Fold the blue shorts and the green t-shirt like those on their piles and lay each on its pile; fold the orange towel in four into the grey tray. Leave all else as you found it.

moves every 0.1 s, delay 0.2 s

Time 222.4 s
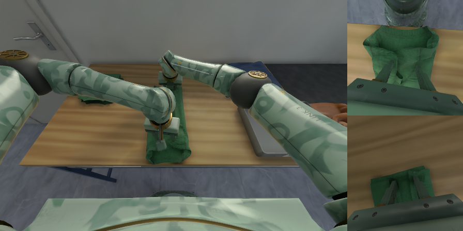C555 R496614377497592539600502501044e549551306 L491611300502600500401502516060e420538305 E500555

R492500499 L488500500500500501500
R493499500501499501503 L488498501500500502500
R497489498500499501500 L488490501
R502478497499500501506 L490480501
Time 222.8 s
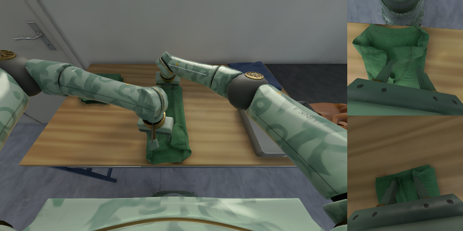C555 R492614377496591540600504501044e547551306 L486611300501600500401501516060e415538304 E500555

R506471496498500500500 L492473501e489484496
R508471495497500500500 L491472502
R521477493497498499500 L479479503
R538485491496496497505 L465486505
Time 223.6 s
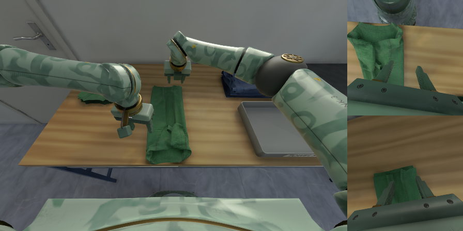C555 R506598373496594535600502506055e565541309 L468596303500600500401500516060e397528295 E500555

R551492488495495496500 L456491506501500501500
R550492488496495496500 L457491505
R534495491497496498500 L470494503
R515498496
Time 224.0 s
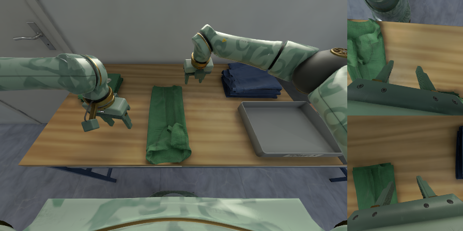C555 R528595368498596529599497514060e584537306 L450593305500600500401500516060e382528281 E500555

L498500501
hold
hold
hold
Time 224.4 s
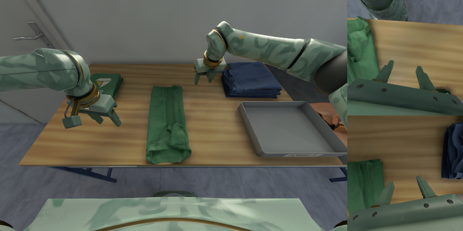C555 R536594366499596526598496518060e591536303 L442591306500600500401500516060e377528275 E500555

R500499500
hold
hold
hold
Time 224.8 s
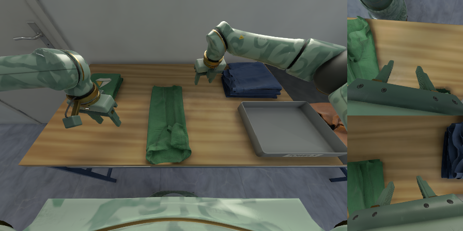C555 R536594366499597526598496518060e591535303 L442591306500600500401500516060e377528275 E500555

R505494488499500499500 L501500510500507500500
R509490477e518497492 L503500520500514500500
R511488472498500500500 L504499524500517500500
R511488472 L504499525500517500500
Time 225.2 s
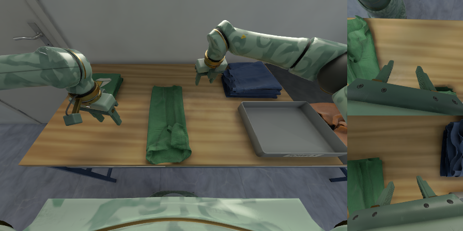C555 R538592363500597525598495518060e592535303 L442591309500600500403500523060e378528276 E500555

R511488472498500500500 L503499525500517500500
R511488471498500500500 L503499525501517500500
R511488471497500500500 L504500524501517500500
R510488472 L504500524501516500500
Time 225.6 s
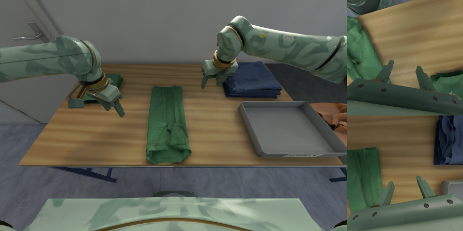C555 R542587352499597524598496518060e601533298 L444591320500600499411500547060e382529281 E500555

R510488472498500499500 L503499525501516500500
R510488472498500499500 L503499524500517500500
R511488472497500500500 L503499524500517500500
R511488471 L503500524501516500500
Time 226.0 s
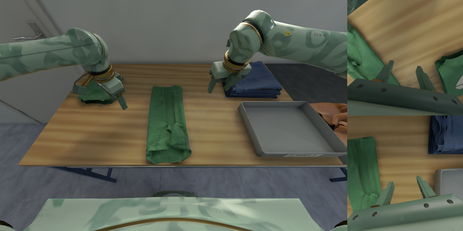C555 R546582340500598521598496518060e609530293 L445591330500600500426500567060e387531286 E500555

R511488472498500500500 L503499525501516500500
R510489473 L503499523501516500500
R506493483498500500500 L502500514501510500500
hold
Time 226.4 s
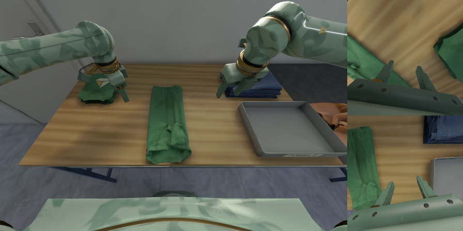C555 R551577329499598519598497518060e616527287 L446591341500600499444501583060e392533292 E500555

L500499500
hold
B500500499
B501501490
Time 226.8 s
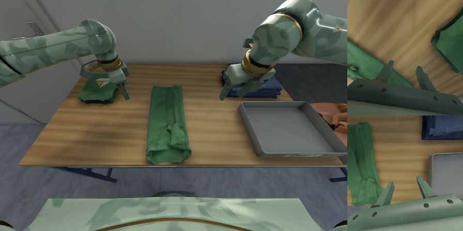C555 R552576326499598517598497518060e618527285 L447591343500600500449500586060e395534293 E500555

B501502473
B502504456
B503505444
B504505438
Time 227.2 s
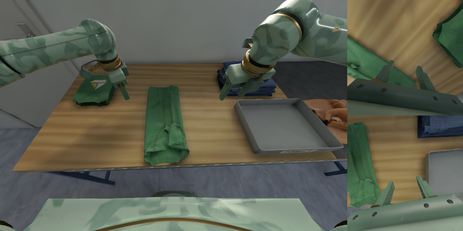C555 R552576326500599517598497518060e617526287 L447591343500600500449500586060e394534291 E500555

B504505439
B503505447
B502503462
B501501480
